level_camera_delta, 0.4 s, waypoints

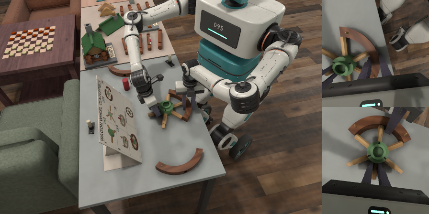R -63 893 715, 22 97 10, 38 0 -92, 19. L 94 895 741, -1 100 -1, 100 1 6, 27. Base. Camera 910, -4 77 64, 100 5 0

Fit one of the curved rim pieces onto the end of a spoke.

R506501502501499498481 L493498498500498503473 B500500500
